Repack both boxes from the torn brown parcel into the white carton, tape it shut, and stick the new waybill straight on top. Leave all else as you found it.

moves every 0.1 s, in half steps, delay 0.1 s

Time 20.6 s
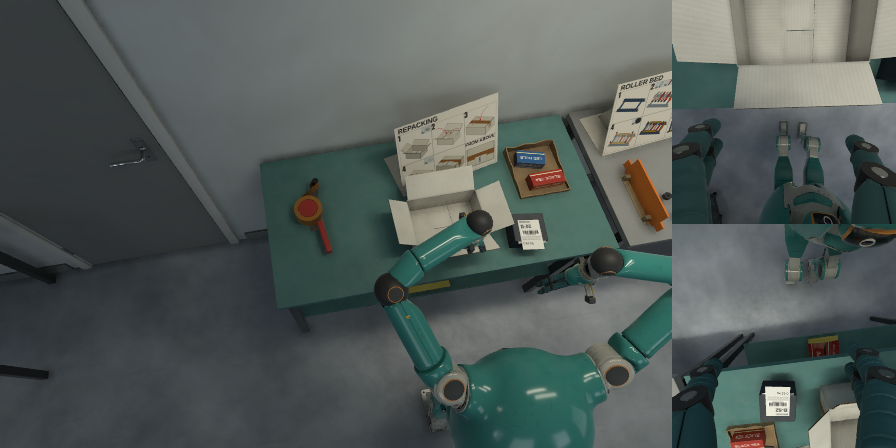C567 R668834344501600500400501491126t500425646i512574647m488574647e738796333 L592838374499600501600501509126t500575645i512426647m488426647e532794331

hold
R500494500e498508514 L500492500e498510510
R500478498e491516534 L500476498e496522522
R500462498502500500500e485514542 L500460498502500500500e498520528
R502454500e481506540 L500452500e504510526
R502454500e481498534 L500452500e508500520
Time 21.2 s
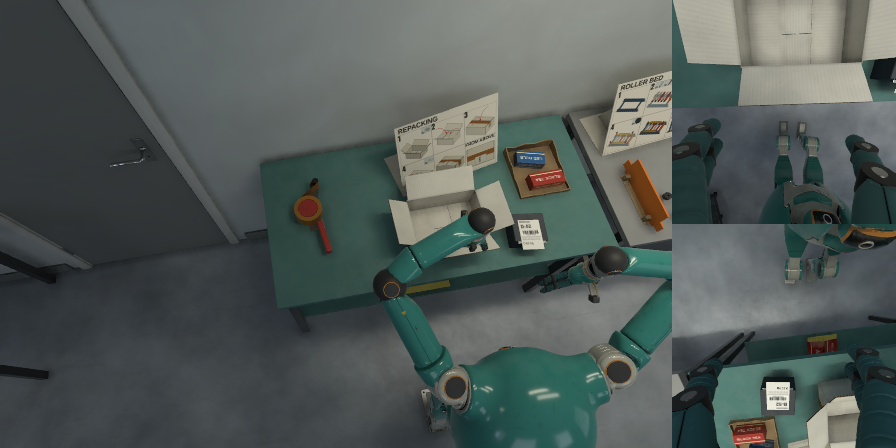C567 R668828343501600501400501491126t500425646i512574647m488574647e737798339 L592832373500600502600500509126t500575645i512426647m488426647e532797335

R500464500e484494526 L500466502e508498516
R500482502498500500500e488500518 L500484504e510512516
R500498504 L500502504498500500500e506522514
Le504516508
hold
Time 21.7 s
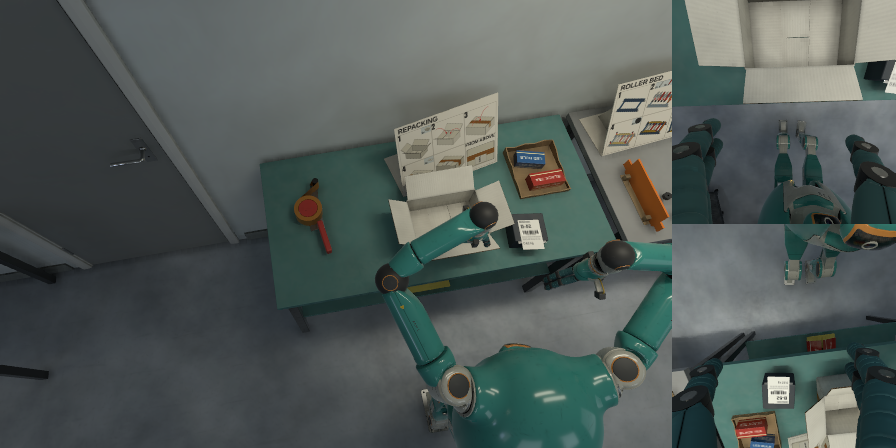C567 R668822344500600500400500492126t500425646i512574647m488574647e734798344 L592826374500600500600500510126t500575645i512426647m488426647e534800339

hold
hold
B502500502
B511501507
B523503515
